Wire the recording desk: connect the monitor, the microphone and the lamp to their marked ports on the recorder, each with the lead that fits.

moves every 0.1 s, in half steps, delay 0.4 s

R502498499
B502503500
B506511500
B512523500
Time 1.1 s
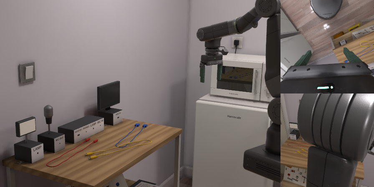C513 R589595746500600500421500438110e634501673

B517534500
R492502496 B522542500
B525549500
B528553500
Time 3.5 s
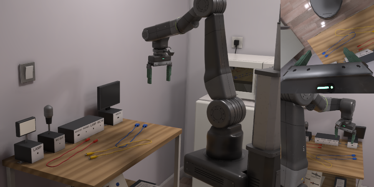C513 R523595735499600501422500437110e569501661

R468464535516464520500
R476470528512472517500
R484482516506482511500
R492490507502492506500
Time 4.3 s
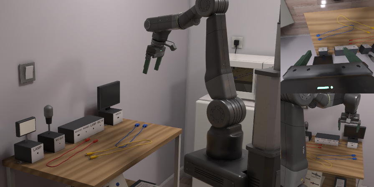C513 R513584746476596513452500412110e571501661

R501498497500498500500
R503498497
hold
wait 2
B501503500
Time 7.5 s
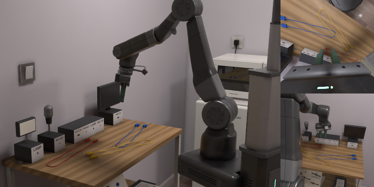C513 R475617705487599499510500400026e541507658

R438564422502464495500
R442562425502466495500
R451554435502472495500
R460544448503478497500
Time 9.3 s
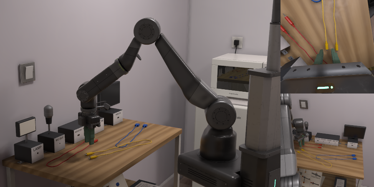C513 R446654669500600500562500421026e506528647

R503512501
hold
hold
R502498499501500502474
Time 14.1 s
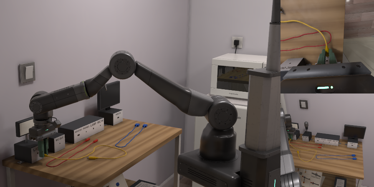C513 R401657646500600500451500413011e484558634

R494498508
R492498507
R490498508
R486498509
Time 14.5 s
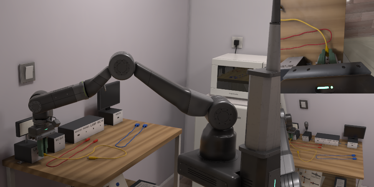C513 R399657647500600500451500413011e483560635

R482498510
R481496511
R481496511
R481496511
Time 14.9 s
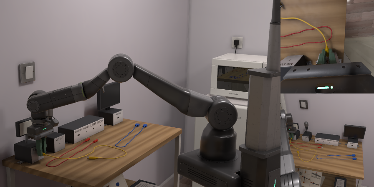C513 R398657648501600499451500413011e482563636

hold
hold
hold
R482496510505500509500
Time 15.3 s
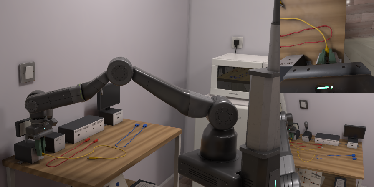C513 R398657649503600499451500413011e481565636

hold
R482496510504500511500
R482496510504500511500
R482496510504500511500
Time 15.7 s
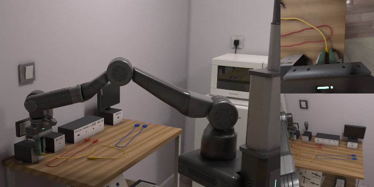C513 R397657649503600500451501413011e481565636

hold
hold
R484496510503500508500
R484496510503500509500
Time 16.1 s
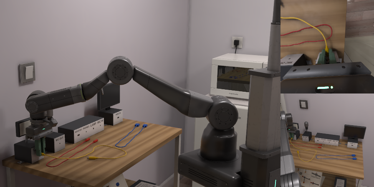C513 R397657649500600501450501413011e481564636

hold
hold
R486496509503498508500
hold
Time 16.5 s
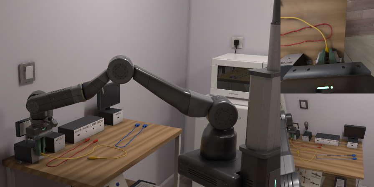C513 R397657649499600502450501413011e482563635

hold
R490496508502500506500
R495496504501500502500
R499496503497500499500
R502496499497500497500
R504496499
hold
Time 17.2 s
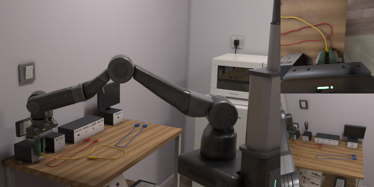C513 R397657649498600502450501413011e482562635

hold
R504498499500500500514
hold
hold
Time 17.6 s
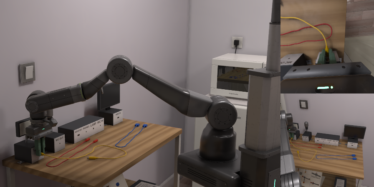C513 R397657649500600500450500413011e481563636

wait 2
R503498501
R503496501
R503494501
R506486500
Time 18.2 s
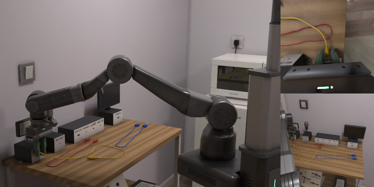C513 R397657649500600500451500413025e482563636

R513476500500504500500
R526468508500512500494
R542466523498522501500
R558472545499536503500
R575480562499548503500
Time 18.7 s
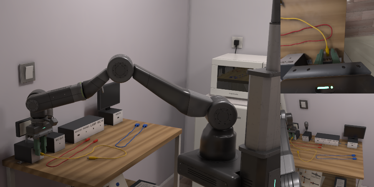C513 R398655649500600500449500414025e483560636

R583484572498556501500
R585486578498560501500
R580490582499560503500
R572492589499562503500
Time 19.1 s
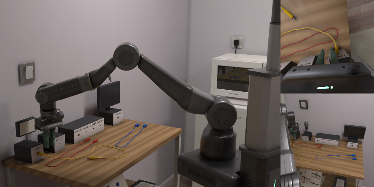C513 R410649658499600499429499430019e490546641

R559494596501562502500
R546498605501562502500
R537502610501560502500
R531502612501560504500
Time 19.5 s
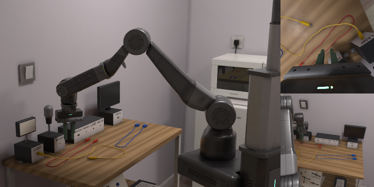C513 R427647677497600499405496469019e500535651

R527500601501554504500
R522500581501544502500
R516500558503532501500
R509498533503518501500
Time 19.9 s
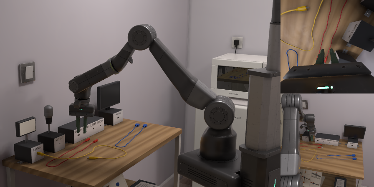C513 R435648701495600501401494516019e503534663

R507498513
R503498503500502500500
R502498499
hold
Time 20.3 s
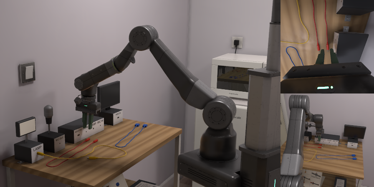C513 R438648714494600503409493540019e505536670

hold
R502504499
R500512500
R499528503
R499542503
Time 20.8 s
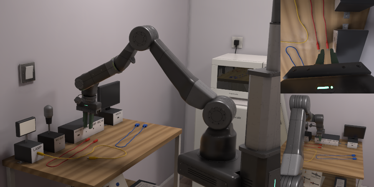C513 R438648715494600503409493541019e505536670

R499550503
R500550500
R502540499
R502526499
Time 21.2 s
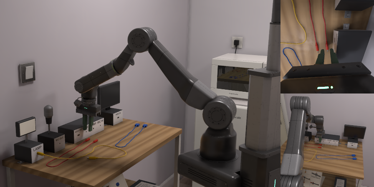C513 R438654715494600503409493541019e502539671

R502514499
R502506499
hold
hold
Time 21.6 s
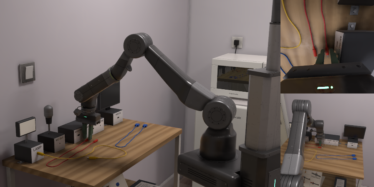C513 R437663715494600503409493541019e498544673

R503498501500502500481
hold
hold
hold
hold
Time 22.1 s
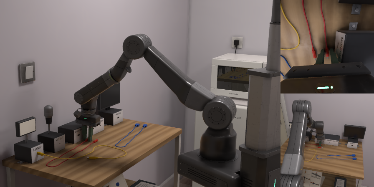C513 R437664715494600503409493541019e498545673

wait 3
R502494499
R503488497500498500500
R502476493500494500500
R498462488500488500500
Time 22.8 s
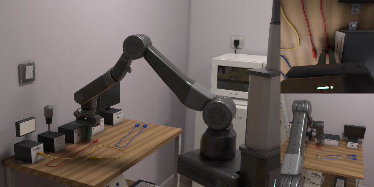C513 R437664715494600503409493542010e498545673

R493452473500472500500
R488450455499454498500
R483456440499440498500
R479466429499430496500
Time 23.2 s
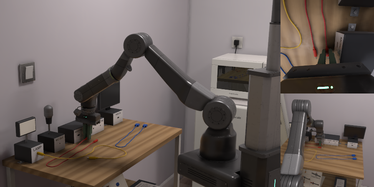C513 R437660714494600503407493537010e500542671

R480482424499424496500
R478494425499424496500
R478502427501424497500
R478506427501424497500
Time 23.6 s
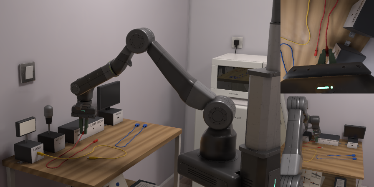C513 R433651701495600500400495495010e501537664

R480506431501428497500
R479508440502434499500
R477514459502450499500
R477518476500468500500
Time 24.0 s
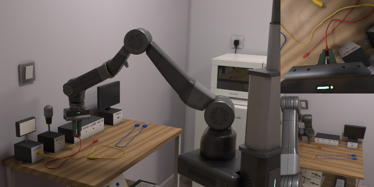C513 R427651685499600499420498440010e498538656

R479518495500484500500
R484516503500494500500
R491510505
R497504503
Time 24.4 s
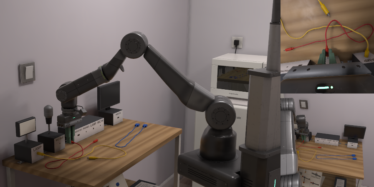C513 R422654675500600500448500414010e494542650

hold
hold
R502498499
hold
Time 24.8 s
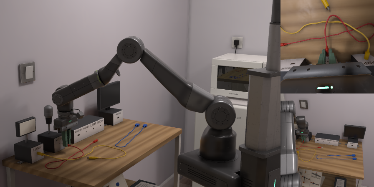C513 R419657676500600500451500413010e492546651

hold
R501498502
R499498504
R496498506
R492498507
R490498508
R490498508501500502500
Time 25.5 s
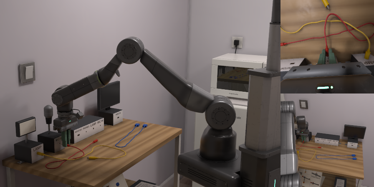C513 R419657677500600500451500413010e491546651

R488498508501500504500
R482498510504500505500
R481500511505500507500
R479498514503500508500
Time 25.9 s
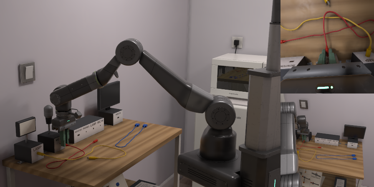C513 R417657678500600500451500413010e490548652

R478498514503500509500
R476498515
hold
hold
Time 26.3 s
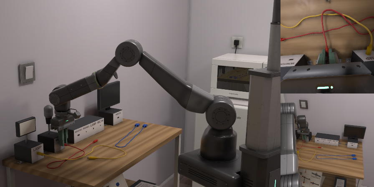C513 R415657679499600501451500413010e489550652

hold
hold
hold
R479498514
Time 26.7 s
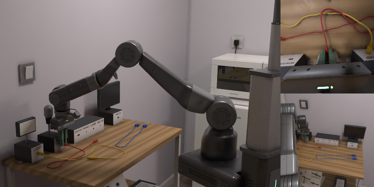C513 R415657679498600501450500413010e489550652

hold
R478498514
R478498514502500506500
hold
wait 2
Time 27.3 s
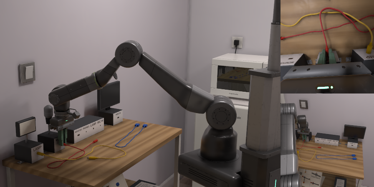C513 R414657679498600501450500413010e489550652

R478498514
R476498515
hold
hold
R479498514
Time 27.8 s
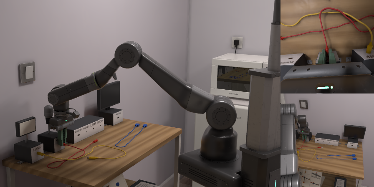C513 R414657680500600500451500413010e488551653

R482498510503500508500
R490498508502500506500
R497498503501500502500
R501498502
R503500501500500500500
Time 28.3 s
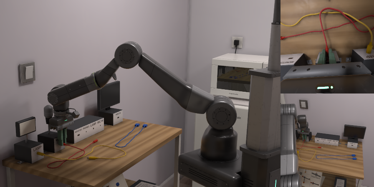C513 R414657680500600500451500413010e488551653

hold
R503500501
hold
hold
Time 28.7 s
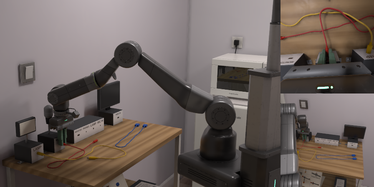C513 R414657680500600500451500413010e489550652

R504500499500500500514
hold
hold
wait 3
R503496501
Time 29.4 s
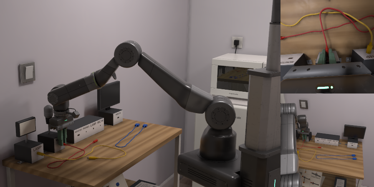C513 R414657680500600500451500413010e489550652

R503492501
R506484500500502500500
R510476499500504500500
R519470506501514502500
R529470517501528502500
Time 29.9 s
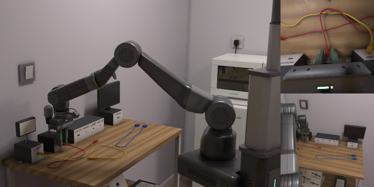C513 R414657679500600500451500413024e489550652

R540476530500544500500
R549486542500558500500
R553492549500568500500
R557494552500572500500
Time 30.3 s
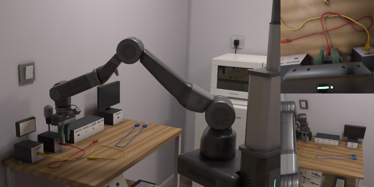C513 R418651681500600500441500419024e493544653

R555494555500572500500
R555496555500572500500
R555496555500572500500
R557496552500572500500
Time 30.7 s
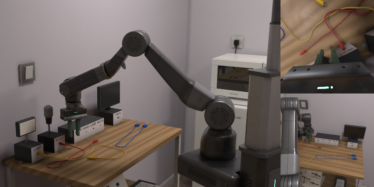C513 R429649692500600500410500457024e499538658

R550494546500566500500
R541496538500554500500
R529496528500538500500
R518496515500520500500
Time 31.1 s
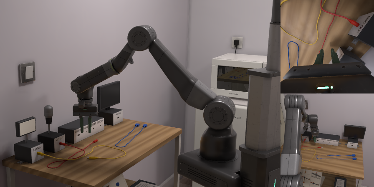C513 R441649704500600500401500511024e504534665

R510498505500508500500
hold
R503498501
hold
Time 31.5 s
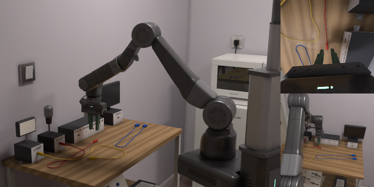C513 R447648710500600500408500540024e507532669

hold
R502508499
R502522499
R502542499
R501556502
R503556501
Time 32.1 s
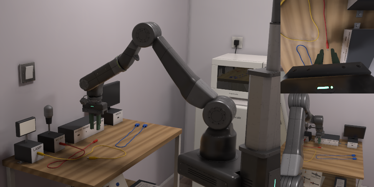C513 R447649710500600500409500541024e507532669

R503544501
R502526499
R502512499
R502504499
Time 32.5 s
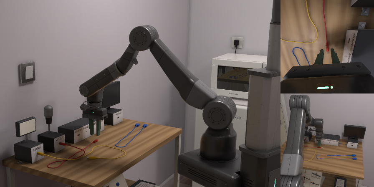C513 R447659711500600500409500541024e503538671

hold
hold
R502496499500500500476
hold
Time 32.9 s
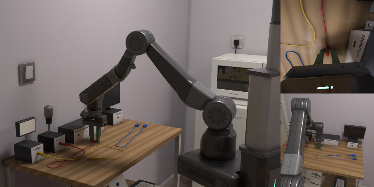C513 R447664711500600500409500541024e501541672

R502498499
hold
hold
hold
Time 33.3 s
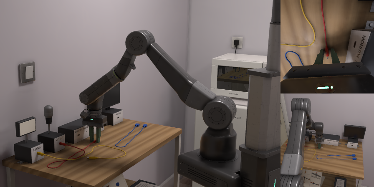C513 R447664710500600500409500541022e501541672

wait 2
R502496499
R503490501
R506476504500496500500
R507462508500488500500
R514452521500472500500
R518448534500456500500
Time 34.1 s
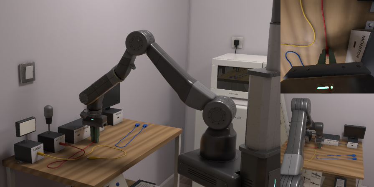C513 R447664710500600500409500541010e501540671

R525456546500440500500
R528468554500428500500
R531482557500424500500
R531494557500424500500
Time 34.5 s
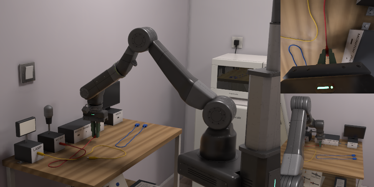C513 R449656714500600500403500526010e506535672

R530502555500424500500
R530506555502424499500
R528508554502428499500
R523508551500434500500
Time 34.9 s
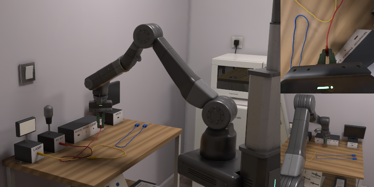C513 R455650726500600500404500473010e510534679

R509514543500450500500
R499518532500466500500
R488518521501482502500
R488516513
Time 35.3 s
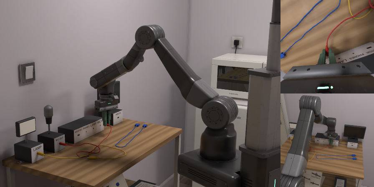C513 R460652738500600500433500426010e512537686

R491510505
R496504501
R498500501
hold
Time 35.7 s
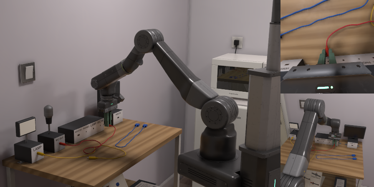C513 R459656745500600500450500413010e509542690

hold
hold
hold
R500498500500498500500
